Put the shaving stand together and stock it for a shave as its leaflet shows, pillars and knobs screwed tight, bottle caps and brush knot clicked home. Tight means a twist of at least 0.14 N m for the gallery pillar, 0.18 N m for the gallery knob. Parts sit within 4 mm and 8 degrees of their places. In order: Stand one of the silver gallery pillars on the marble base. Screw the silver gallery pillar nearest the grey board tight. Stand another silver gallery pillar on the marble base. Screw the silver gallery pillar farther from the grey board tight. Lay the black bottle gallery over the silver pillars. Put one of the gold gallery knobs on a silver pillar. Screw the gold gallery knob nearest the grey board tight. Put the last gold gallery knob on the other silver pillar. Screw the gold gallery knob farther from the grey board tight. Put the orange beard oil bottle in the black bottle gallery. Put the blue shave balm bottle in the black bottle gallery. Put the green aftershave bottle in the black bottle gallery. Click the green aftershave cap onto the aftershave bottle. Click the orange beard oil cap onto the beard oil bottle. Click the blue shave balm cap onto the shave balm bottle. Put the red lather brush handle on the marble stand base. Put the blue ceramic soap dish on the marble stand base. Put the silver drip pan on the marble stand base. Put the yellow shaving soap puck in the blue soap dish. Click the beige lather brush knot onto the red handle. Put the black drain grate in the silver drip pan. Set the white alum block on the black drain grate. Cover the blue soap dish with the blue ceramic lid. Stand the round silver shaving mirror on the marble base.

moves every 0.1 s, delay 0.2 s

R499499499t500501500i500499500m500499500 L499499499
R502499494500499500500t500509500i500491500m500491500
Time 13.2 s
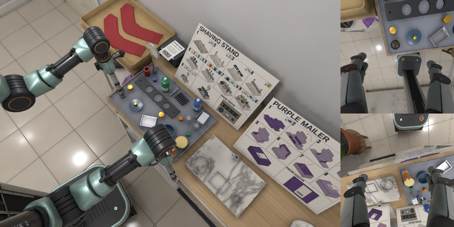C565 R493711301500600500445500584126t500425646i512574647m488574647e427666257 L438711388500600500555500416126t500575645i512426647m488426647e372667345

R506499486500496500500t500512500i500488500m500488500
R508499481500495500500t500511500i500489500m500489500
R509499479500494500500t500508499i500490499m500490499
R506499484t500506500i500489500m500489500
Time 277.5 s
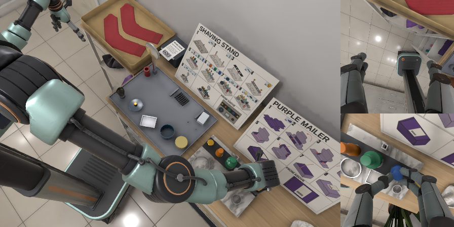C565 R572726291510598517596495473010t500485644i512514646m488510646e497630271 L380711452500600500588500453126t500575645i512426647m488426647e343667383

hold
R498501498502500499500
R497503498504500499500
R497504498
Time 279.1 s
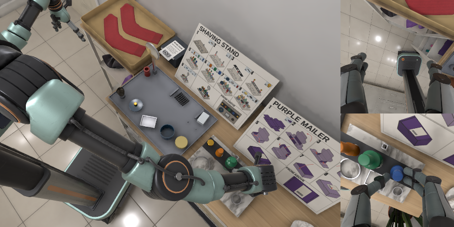C565 R572728291511597521596495473027t500477645i512522647m488521647e497631272 L380711452500600500588500453126t500575645i512426647m488426647e343667383

R497476495t500496500i500504500m500504500
R494475500500499500500t500492500i500508500m500508500
R491480510499497501500
R485486527498492501500
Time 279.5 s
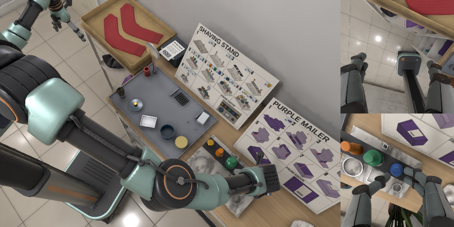C565 R571721290511597520596495473033t500474646i512525647m488524647e498622265 L381711452500600500588500453126t500575645i512426647m488426647e344667383

R480490543496487501500
R476494551494482502500m500501500
R476496555494479501500
R476498553493478500500
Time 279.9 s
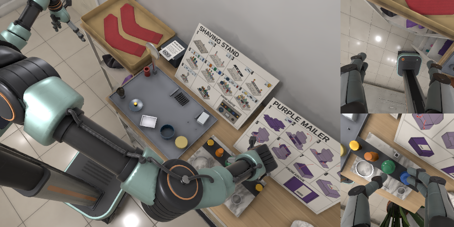C565 R564717306506599516600496491042t500470646i512529647m488529647e500618265 L380711452500600500588500453126t500575645i512426647m488426647e344667383

R476499553493478500500
R477500553493479500500
R477501553494481499500
R479502546495486499500
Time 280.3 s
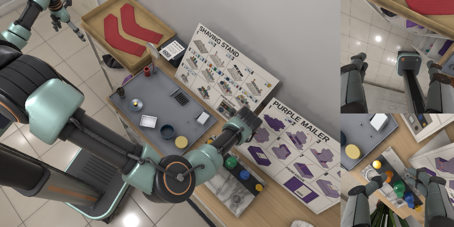C565 R555717328502600507597497523043t500470646i512530647m488529647e496633274 L381711452500600500588500453126t500575645i512426647m488426647e344667383

R485504532497492499500
R491512517
R496519504
R498515499
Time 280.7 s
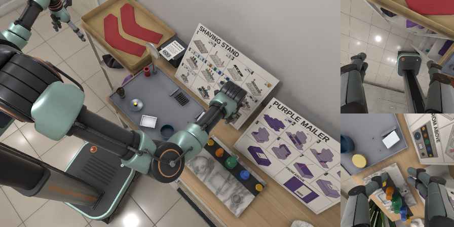C565 R548720343502600503593497536043t500470646i512530647m488529647e492645286 L380711452500600500588500453126t500575645i512426647m488426647e344667383

hold
hold
hold
B500501501
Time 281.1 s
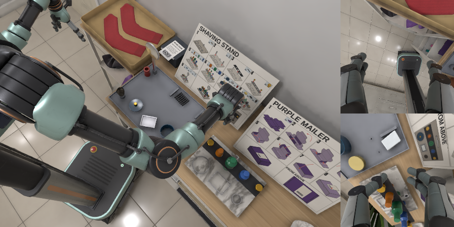C565 R548724343502600503593497536043t500470646i512530647m488529647e491647288 L381711452500600500588500453126t500575645i512426647m488426647e344667383

B497502508
B491506521
B483509537
B477513551
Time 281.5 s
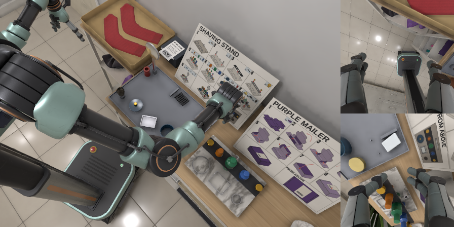C565 R547725347502600503592497539043t500470646i512530647m488529647e490647290 L376711452500600500590500456126t500575645i512426647m488426647e340667381

B472515562
R496497498 B469517570
B468518572
B468518573
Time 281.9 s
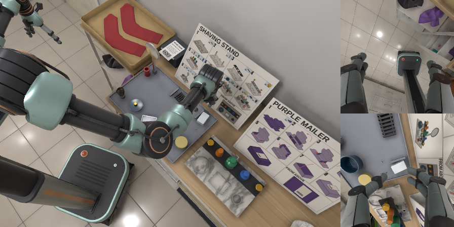C565 R528724368502600503584497554043t500470646i512530647m488529647e482647303 L342711442500600500596500472126t500575645i512426647m488426647e319667367

B470516570
B473514562
B478512550
B483510538
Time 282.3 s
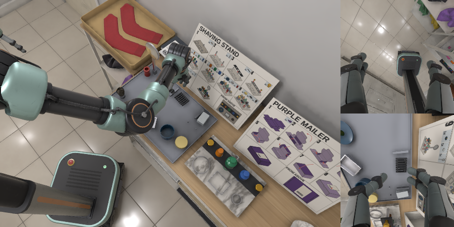C565 R502724390501600503572497570043t500470646i512530647m488529647e471647317 L305711425500600500600500492126t500575645i512426647m488426647e299667347

B490506523
hold
hold
hold
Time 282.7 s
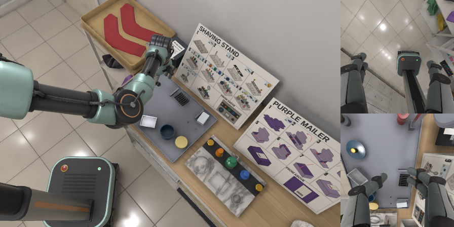C565 R491724396501600504566497575043t500470646i512530647m488529647e466647321 L292711416500600500600500499126t500575645i512426647m488426647e292667338

hold
hold
hold
hold
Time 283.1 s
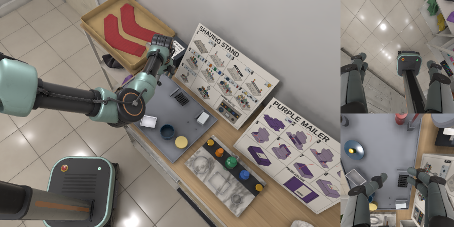C565 R492725397500600503566497575043t500470646i512530647m488529647e466647321 L293711417500600500600500499126t500575645i512426647m488426647e292667338

hold
hold
hold
R485499499499494499500
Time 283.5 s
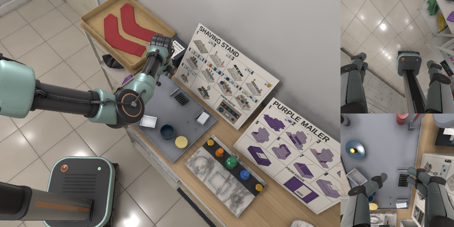C565 R492724396501600503566497575043t500470646i512530647m488529647e466647321 L293711416500600500600500499126t500575645i512426647m488426647e292667338

R468499499498487497500
R455500505496478495500
R451502515495470493500
R457504528495465491500
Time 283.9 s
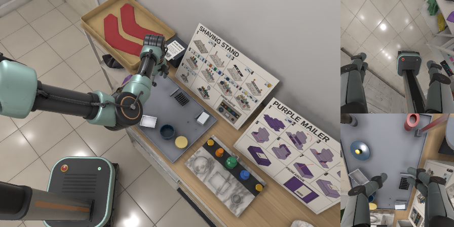C565 R481725397504600501552497586043t500470646i512530647m488529647e461651320 L293711416500600500600500499126t500575645i512426647m488426647e292667338

R466508537496463490500
R479512543497464490500
R489515544499467491500
R497518535500475493500
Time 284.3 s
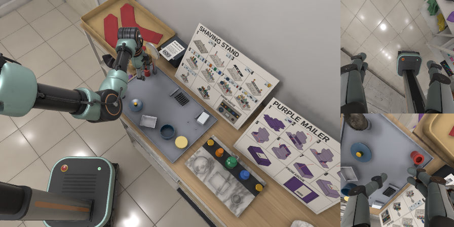C565 R467729412517599500502499600043t500470646i512530647m488529647e443660334 L293711417500600500600500499126t500575645i512426647m488426647e292667338

R501519523501484495500
R502512510501493497500
hold
hold
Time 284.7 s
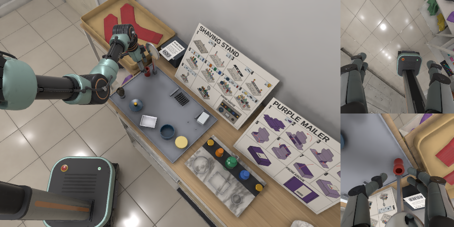C565 R467736424524597505476500597043t500470646i512530647m488529647e436659345 L293711417500600500600500499126t500575645i512426647m488426647e292667338

hold
hold
R500499499
R501500499
hold
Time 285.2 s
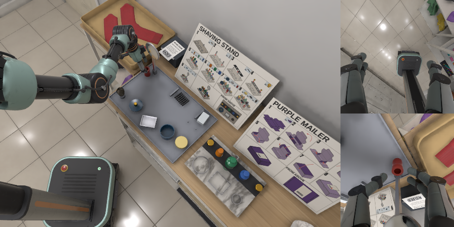C565 R467736423524597506476500597043t500470646i512530647m488529647e436659345 L293711416500600500600500499126t500575645i512426647m488426647e292667338

R501499499
hold
hold
hold
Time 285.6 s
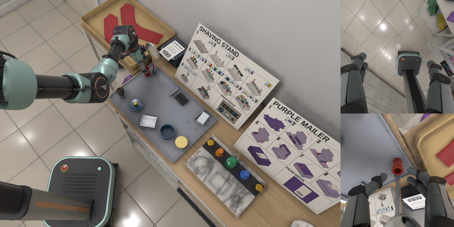C565 R468736424524597506476500597043t500470646i512530647m488529647e436658345 L293711417500600500600500499126t500575645i512426647m488426647e292667338

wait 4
R498498499
hold
hold
R500499498
hold
hold
hold
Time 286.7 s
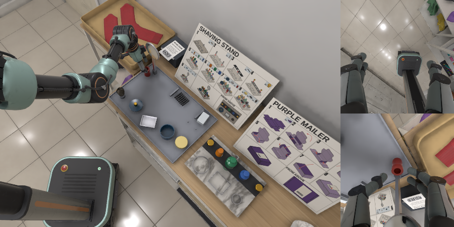C565 R467736423524597506476500597043t500470646i512530647m488529647e436659345 L293711417500600500600500499126t500575645i512426647m488426647e292667338

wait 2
R500506499
R502514500
R503517500500499499500
R504515500
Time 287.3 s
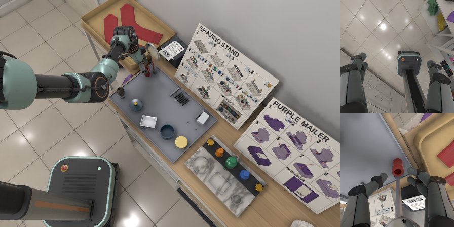C565 R468739423524597506476500597043t500470646i512530647m488529647e435658346 L293711416500600500600500499126t500575645i512426647m488426647e292667338

R502510500
R501504500501500500500
R500501499
hold
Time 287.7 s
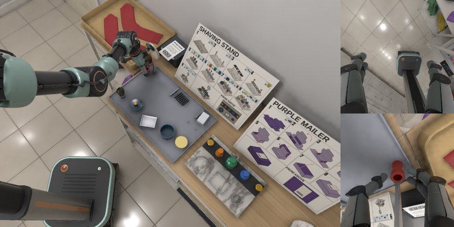C565 R469744424525597506476500597043t500470646i512530647m488529647e434656350 L293711417500600500600500499126t500575645i512426647m488426647e292667338

hold
R499498499
Rt500505500i500495500m500496500
Ri500494500m500495500
Rt500505500m500495500
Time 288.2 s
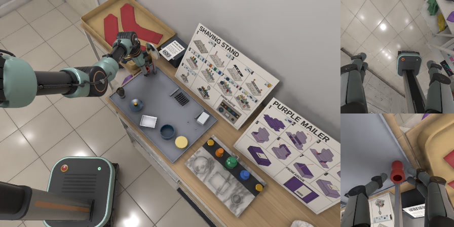C565 R469744424525597506476500597041t500470646i512529647m488529647e435657349 L293711417500600500600500499126t500575645i512426647m488426647e292667338

Rt500505500i500494500m500495500
Rt500505500i500494500m500495500
Rt500505500i500494500m500495500
Rt500505500i500499500m500495500
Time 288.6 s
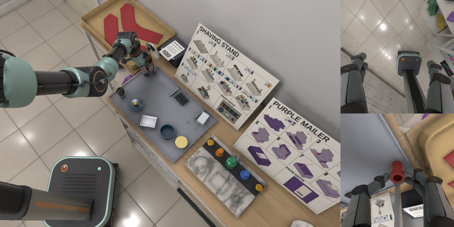C565 R469744424525597506476500597028t500477646i512522647m488522647e435657349 L293711417500600500600500499126t500575645i512426647m488426647e292667338

Rt500500499m500495500
Rt500500499m500495500
Rt500507498i500494498m500497499
Rt500518494i500486496m500491496
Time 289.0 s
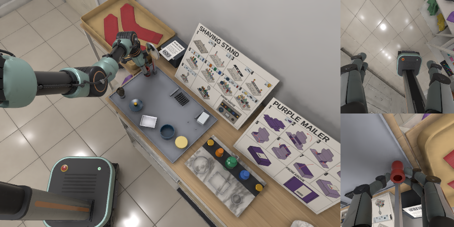C565 R469744424525597506476500597025t500477646i512522647m488518647e435657349 L293711417500600500600500499126t500575645i512426647m488426647e292667338

Rt500522491i500484494m500487494
R499497498t500520492i500484494
R498488497i500483494m500486495
R498477495500499500500t500520492i500482494
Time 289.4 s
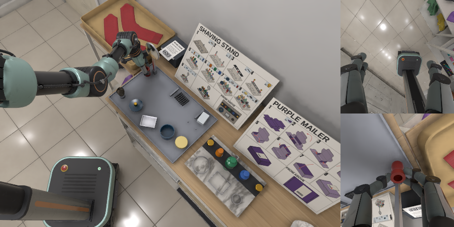C565 R469744424525597506476500597021t500481645i512521647m488517646e435657349 L293711417500600500600500499126t500575645i512426647m488426647e292667338

R500468487500496500500
R501464477500494500500t500522490i500480492m500484493
R505464467501491501500t500525488i500478491m500482492
R511465460501489501500i500477491m500481492
